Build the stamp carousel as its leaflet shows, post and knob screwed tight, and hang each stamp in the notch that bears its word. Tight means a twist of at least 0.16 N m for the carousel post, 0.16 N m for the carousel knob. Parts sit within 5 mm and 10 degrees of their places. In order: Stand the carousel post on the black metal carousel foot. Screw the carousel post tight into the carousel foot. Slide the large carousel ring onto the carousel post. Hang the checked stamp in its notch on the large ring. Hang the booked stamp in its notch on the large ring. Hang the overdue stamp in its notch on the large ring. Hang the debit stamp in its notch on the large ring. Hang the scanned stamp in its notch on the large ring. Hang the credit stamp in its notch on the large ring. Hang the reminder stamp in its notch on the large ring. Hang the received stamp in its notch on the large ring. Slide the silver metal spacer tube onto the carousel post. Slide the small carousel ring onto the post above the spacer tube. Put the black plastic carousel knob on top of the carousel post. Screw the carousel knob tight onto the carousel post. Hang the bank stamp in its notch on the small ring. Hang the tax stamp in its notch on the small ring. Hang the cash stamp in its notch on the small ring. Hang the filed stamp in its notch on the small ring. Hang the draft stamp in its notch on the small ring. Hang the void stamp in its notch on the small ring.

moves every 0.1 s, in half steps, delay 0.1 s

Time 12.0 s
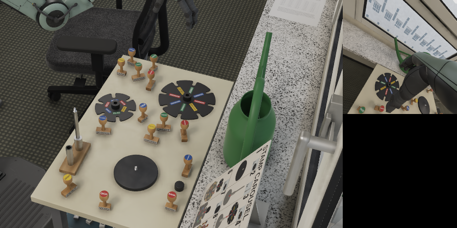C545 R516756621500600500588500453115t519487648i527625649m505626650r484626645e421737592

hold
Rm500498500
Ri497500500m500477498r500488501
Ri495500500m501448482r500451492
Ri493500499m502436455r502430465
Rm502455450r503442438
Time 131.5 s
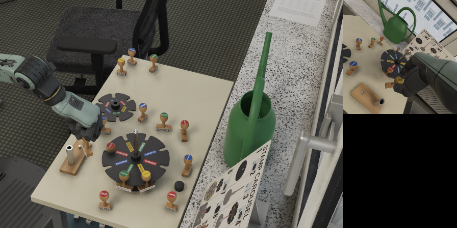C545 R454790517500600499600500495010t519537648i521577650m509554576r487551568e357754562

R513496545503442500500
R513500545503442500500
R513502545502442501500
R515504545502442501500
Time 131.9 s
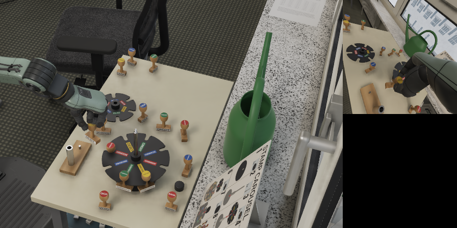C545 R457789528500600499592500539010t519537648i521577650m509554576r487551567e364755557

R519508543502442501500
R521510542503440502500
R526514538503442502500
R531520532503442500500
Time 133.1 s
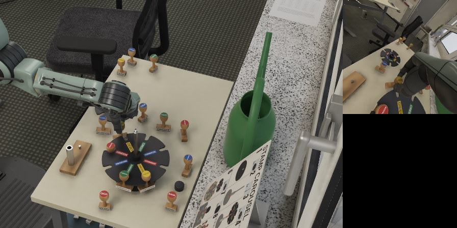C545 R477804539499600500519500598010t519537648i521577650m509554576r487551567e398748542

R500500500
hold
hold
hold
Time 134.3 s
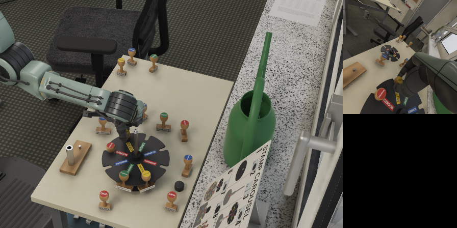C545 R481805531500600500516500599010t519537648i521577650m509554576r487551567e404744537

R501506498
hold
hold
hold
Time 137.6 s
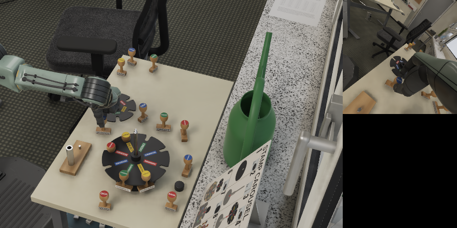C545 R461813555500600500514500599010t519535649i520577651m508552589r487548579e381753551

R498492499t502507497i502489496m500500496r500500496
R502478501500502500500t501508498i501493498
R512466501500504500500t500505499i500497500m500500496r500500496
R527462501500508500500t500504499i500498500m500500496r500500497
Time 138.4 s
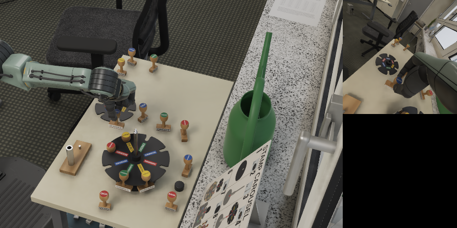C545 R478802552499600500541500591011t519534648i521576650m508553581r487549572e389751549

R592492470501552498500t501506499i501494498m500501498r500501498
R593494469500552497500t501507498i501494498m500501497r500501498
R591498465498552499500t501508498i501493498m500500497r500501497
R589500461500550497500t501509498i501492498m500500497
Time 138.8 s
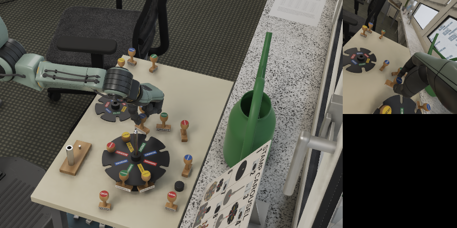C545 R498801545498600501573501568010t520535648i521575650m508554578r487551570e399748546

R585502453498550496500
R577504444497548498500r500501499
R555508436497534498500
R531512435498520496500
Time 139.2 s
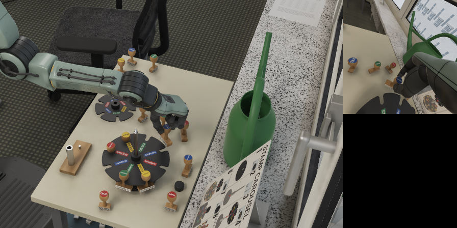C545 R515802532499600501591501541010t520535648i521576650m508554577r487552568e408743542

R511512450
R499508469
R497504485t501506498i501493498m500501499
Rt500503499i500496499m500501500r500499500
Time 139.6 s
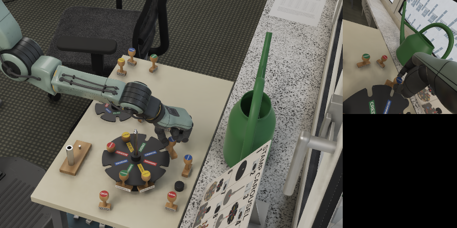C545 R516804524500600500593500537010t520535648i521576650m508554576r487552568e410742539

Ri500497499m500500502r500499502
Rm500499504r500498503
Rt501503500r500499503
Rm500499503
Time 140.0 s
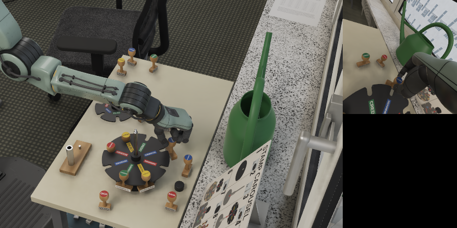C545 R516804524501600500593500537011t519535648i521576650m508553579r487550570e410742539

hold
hold
R491500495500502500500
R481502488
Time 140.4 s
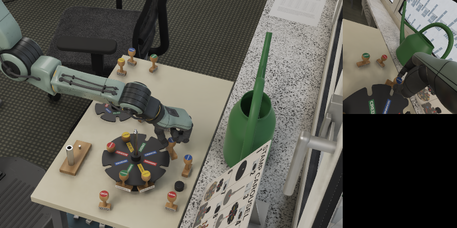C545 R515804524500600500593500537011t520534648i521576650m508553581r487550571e409742539

R475502486500504500500
R474502487
R476504489500502503500
R480506490
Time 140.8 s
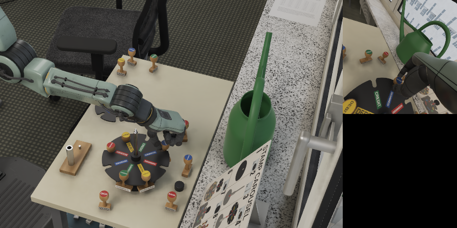C545 R510805521500600500594500535011t520534649i521576650m508553581r487550571e404745540

R489508494
R494510498
hold
hold
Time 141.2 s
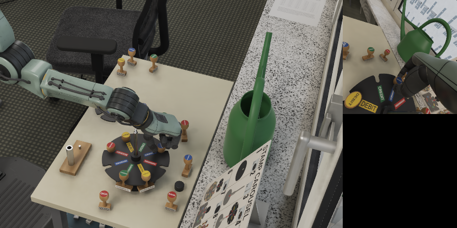C545 R508806520499600500594501535011t520534649i521576650m508553581r487550571e403745540

R500500500
hold
Rt499503500i500497500r500500501
Rt500501500i500499500
Rt500499500i500500499r500500499
Ri500501500r500500499
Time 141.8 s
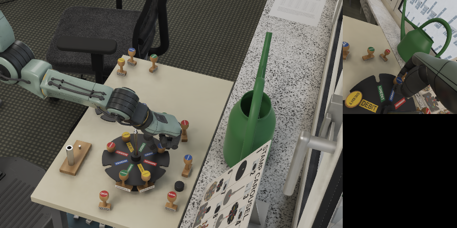C545 R508806520499600500594501535011t520534649i521577650m508553581r487550572e403745540

R500496500t500499500i500501500
R500482500t501499500i500501500
R499470502t500497500i499503500
R498472509501498498500t500493500i499508500m500500503r500499504
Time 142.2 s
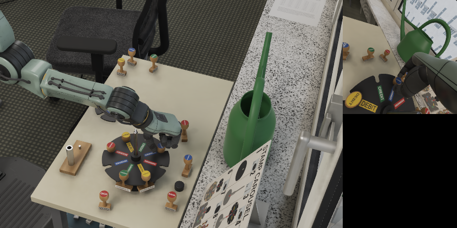C545 R508804520500600500594500535013t520533649i521578650m508553581r487550571e403745540

R501480521501494498500t500492500i499509500m500500506r500499506
R503488548500484500500t500494500m500500506r500499506
R503498574500474500500i500504500m500499504r500499505
R504502589500468500500m499500503
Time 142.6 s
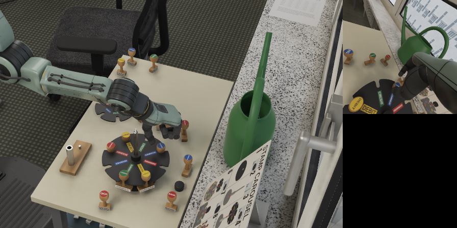C545 R508800528500600500590500543026t520525649i520587650m508552587r487549577e403745542

R502504595500464500500
R503508596500462500500
R504514595502464501500
R505514581502476501500
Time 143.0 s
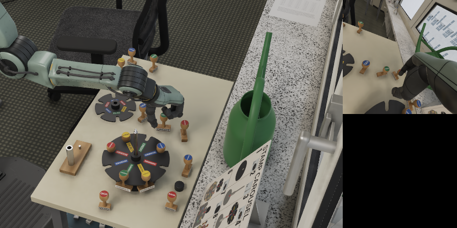C545 R509801550500600499575500566027t520524649i520589650m508552589r487548579e407744547

R506514561501488498500
R503514532501494498500
R499514512
R500508500
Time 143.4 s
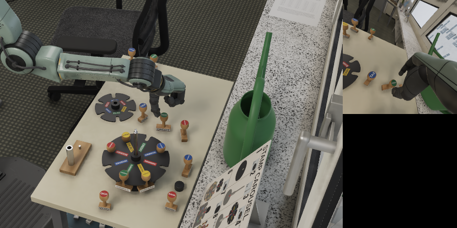C545 R510805561500600500568500573027t520524649i520589650m508552589r487548579e408744550

hold
hold
hold
R500500500
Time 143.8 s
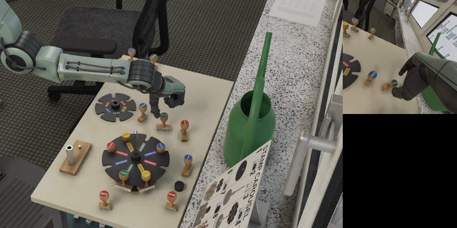C545 R510806561500600500568500573027t520524649i520589650m508552589r487548579e408744549

hold
hold
R500508500t500502500i500499500
R500520500t500506500i500495500
R500528500t500509500i500492500
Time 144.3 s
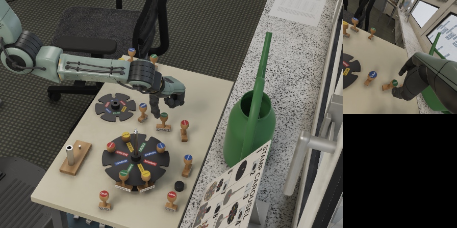C545 R510807561500600500568500573026t520525649i520588650m508552589r487548579e408744549

R501532498t500511500i501490500
R498524499t500511500i501489500
R498514499t500506500
Rt500502499i500497499m500500499
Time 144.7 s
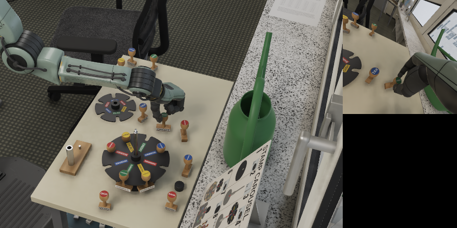C545 R510813561500600500568500573009t520537649i521578651m508552589r487548579e409744549

Rt501505498i501494498m500500497r500500497
R500490500t501508497i501492497m500500496r500500496
R500478497499502502500m500500496
R494474482499508502500t501509498i501491498m500500496r500500497
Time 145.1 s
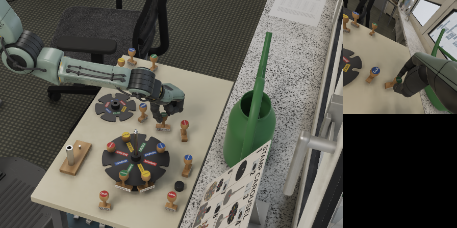C545 R510812560500600500569500573009t520536648i521577650m508553586r487548576e409744549

R487474465500516500500m500500496r500500497
R478474447500526500500m500500496r500500497
R471476437502532501500m500500496r500501497
R468484437500528500500m500500496r500501497
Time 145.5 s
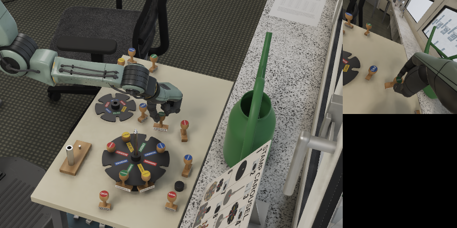C545 R506806551500600500579500561009t520537648i521576650m508553581r487548573e400747548

R470490444500520500500
R478496460500512500500m500501497r500501497
R486500476
hold
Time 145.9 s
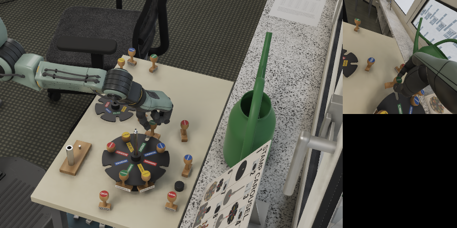C545 R500804541500600501587499550009t520537648i521576650m508553577r487550569e394749547

R500500497r500502499
hold
R500500500499500502500
hold
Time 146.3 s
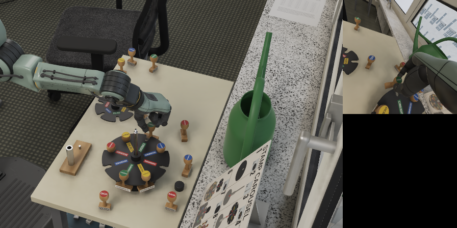C545 R500804540500600500587500550009t520537648i521576650m508554576r487552567e395749547

hold
R499500489
R496502479
R494504472
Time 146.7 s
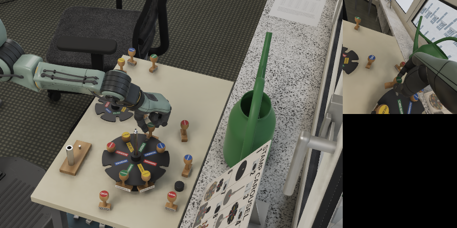C545 R500804538500600500586500550009t520537648i521576650m508554576r487552567e395749546

R491504470
R491504473
R492504478
R493506487500498500500
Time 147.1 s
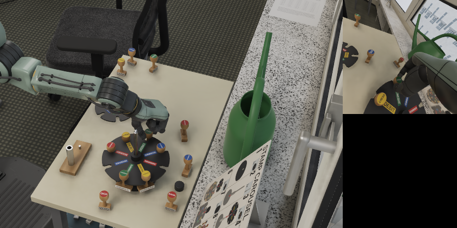C545 R498805532500600500587500550009t520537648i521576650m508554576r487552567e394749544

R496510492
R500508497
hold
hold
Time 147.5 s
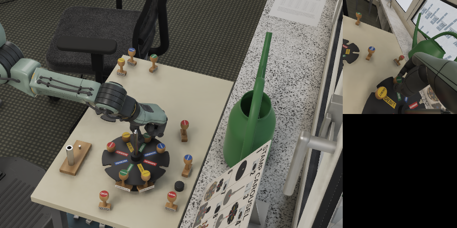C545 R497807531500600500586500551009t520537648i521577650m508554576r487552567e395749544

Rt501507498i501494498
Rt500502500i500498500
Rt500499500i500501500
R500496500
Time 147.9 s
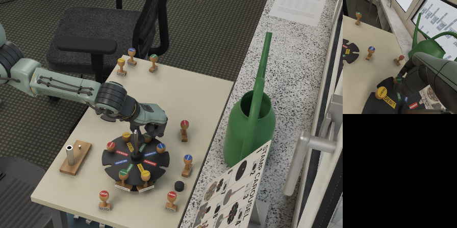C545 R497807531500600500586500551011t520536649i521578650m508554576r487552567e395749544

R500484500t500499500
R500472500t500499500i500501500
R502466504t500497500i499503500
R510468510t500493500i499507500m500499506r500498505
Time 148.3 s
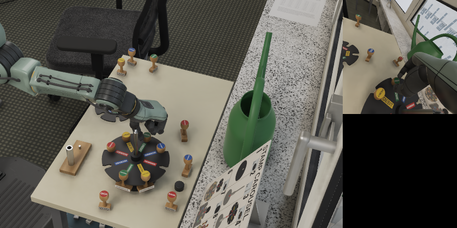C545 R497801531500600500586500551013t519534649i521579650m508554576r487552567e395749544

R529472525t500490500i499509500m500499505r500497508
R549478541m500499509r500497508
R568496553500498500500r500499506
R578514556m500500507r500500504
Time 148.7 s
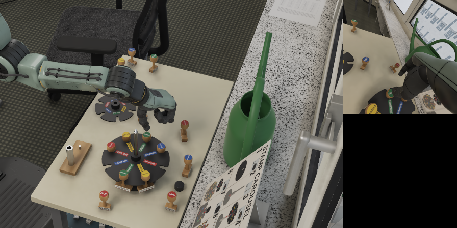C545 R508797539499600500586500551026t519525649i520588650m508552585r487548577e403746545

R580524557501498498500m500500503r500500503
R575526554m500500503
R561522543500498497500
R544518532
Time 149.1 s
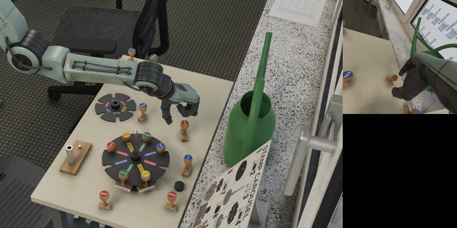C545 R524803551499600500585501553027t519524649i520588650m508552589r487548579e417739547

R523516516
R506514505
R498510499
hold
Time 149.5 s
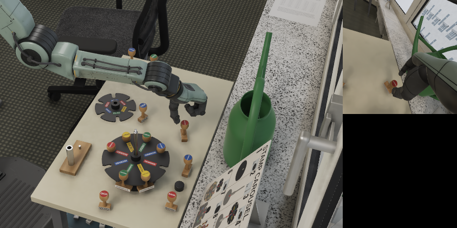C545 R527806553500600500585500553027t519524649i520588650m508552589r487548579e420737547

hold
hold
hold
R500508500t500503500i500496500
R500518500t500507500i500493500
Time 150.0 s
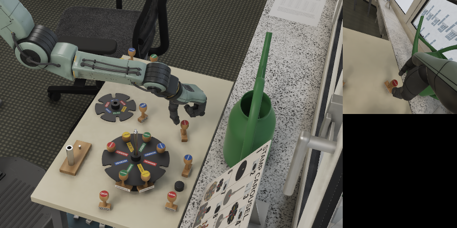C545 R527806553500600500585500553026t519525649i520588650m508552589r487548579e420737547

R500528500t500510500i501490500
R501532498t500511500i501489500
R501526498t500510500i501489500
R500514500t500503500i500494500
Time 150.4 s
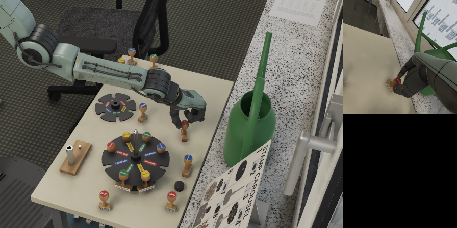C545 R527813553500600500585500553009t519536649i521577651m508552589r487548579e421736547

Rt500500499i500497499
Rt501505498i501494498m500500498r500500498
R498490499t501510497i502491497m500500496r500500496
R497474500
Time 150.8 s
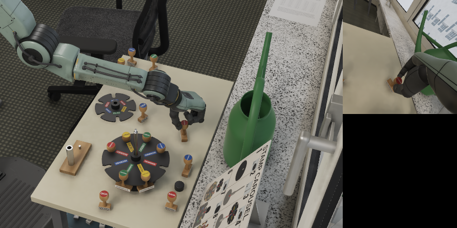C545 R527812553500600500585500553010t519535648i521575650m508552588r487549577e421736547

R488452503500504500500t501511497i501490497m500500496r500500496
R475436503502506501500t501510498m500500496r500500497
R468424493500510500500m500500496r500500497
R466418478499516502500m500500496r500501497
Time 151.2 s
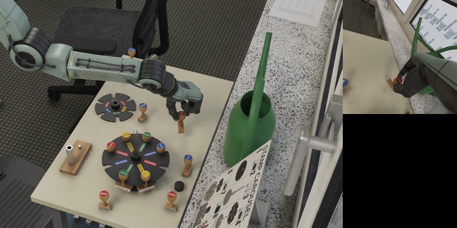C545 R522799552501600500587499549009t519535648i521575650m508552582r487549573e413742548

R472428455500520503500
R483442428502520501500m500500496r500501497
R494466407502520501500
R505490397500520503500m500501497r500501497
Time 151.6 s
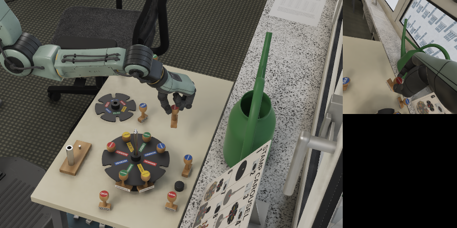C545 R518786538501600500594499534009t519535649i521575650m508552578r487550570e409743545

R511508395499520502500
R514518394499522502500
R511528399500522500500m500501499r499501499
R507536401498520499500
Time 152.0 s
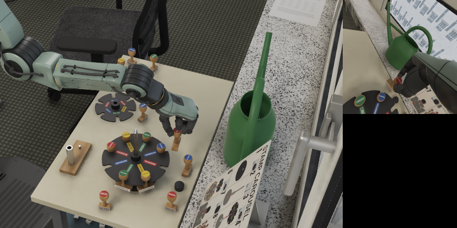C545 R520790515500600501598500519010t519535649i521575650m508554576r486551567e412740536

R496550418497516500500
R487558442498510499500
R484552472
R484536495
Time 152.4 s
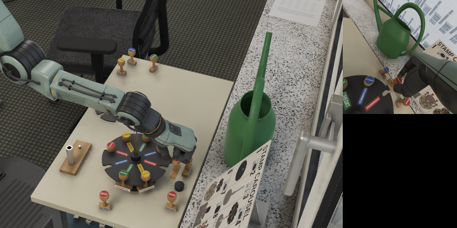C545 R518801501500600501599500511010t519535649i521575650m508554576r486551567e412739532

R490520503
R496506502
hold
hold
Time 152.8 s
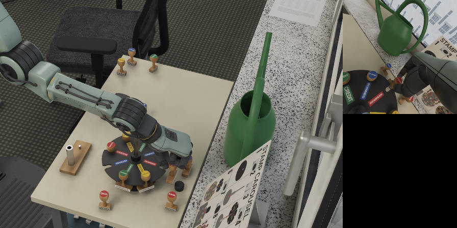C545 R517804502500600501599500511010t519535649i521575650m508554576r486551567e411739532

hold
R490502503499502502500
R479502507
R474504510500504500500
R474504510
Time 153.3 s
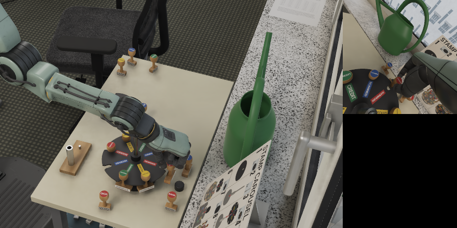C545 R514804502500600500600500510010t519535649i521575650m508554576r486552567e407742534

R475504509500502500500
R479504507
R489508504
R496510502
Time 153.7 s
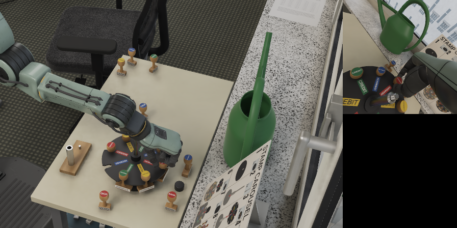C545 R509805504500600500600500508010t519535649i521575650m508554576r486551567e403744537

hold
hold
hold
Rt501506499i501494499
